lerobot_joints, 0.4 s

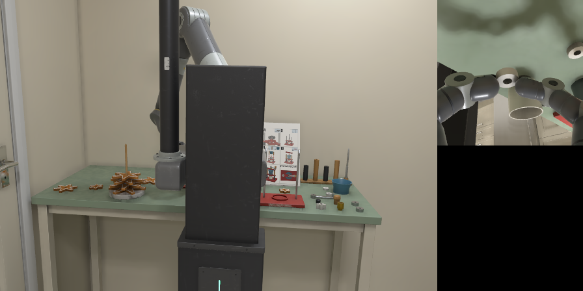R joints -36 36 5 120 -31 57 79, 355 196 62, -19 -37 -91, 77 -63 9, 15, tips 0 -23 158, 30 111 167, 0 15 160, -30 105 171. Torso joints 837. Base. Camera -1032 -82 491, 98 10 -19, 11 -99 2
{"j1.pos": -36.4, "j2.pos": 35.7, "j3.pos": 4.8, "j4.pos": 119.7, "j5.pos": -30.6, "j6.pos": 57.0, "j7.pos": 78.9, "grip.pos": 10, "thumb_x.pos": 0.0, "thumb_y.pos": -23.2, "thumb_z.pos": 157.7, "index_x.pos": 30.3, "index_y.pos": 111.3, "index_z.pos": 167.3, "middle_x.pos": 0.0, "middle_y.pos": 15.1, "middle_z.pos": 160.3, "ring_x.pos": -30.3, "ring_y.pos": 105.2, "ring_z.pos": 171.0, "t1.pos": 837.0, "forward.pos": 0.0, "left.pos": 0.0, "turn_left.pos": 0.0}

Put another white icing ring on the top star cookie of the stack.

{"j1.pos": -41.2, "j2.pos": 32.0, "j3.pos": 7.3, "j4.pos": 111.5, "j5.pos": -32.4, "j6.pos": 71.5, "j7.pos": 74.6, "grip.pos": 0, "thumb_x.pos": 0.0, "thumb_y.pos": -18.6, "thumb_z.pos": 155.5, "index_x.pos": 30.3, "index_y.pos": 98.0, "index_z.pos": 174.8, "middle_x.pos": 0.0, "middle_y.pos": 7.1, "middle_z.pos": 156.2, "ring_x.pos": -30.3, "ring_y.pos": 98.2, "ring_z.pos": 175.0, "t1.pos": 837.0, "forward.pos": 0.0, "left.pos": 0.0, "turn_left.pos": 0.0}
